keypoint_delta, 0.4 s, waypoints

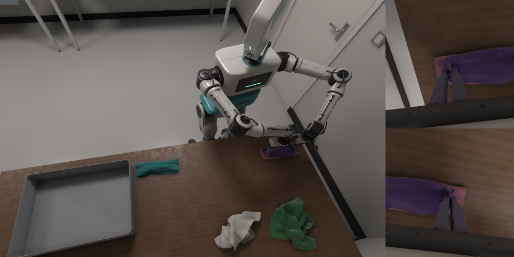R 541 1063 477, -7 100 -1, -98 -7 -18, 5. L 711 1064 509, 7 100 1, -98 7 -18, 10. Base. Camera 1888, 5 86 51, 100 -6 0

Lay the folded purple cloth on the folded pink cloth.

R497503500518502503483500497 L503503500483501498515499504 B500500500
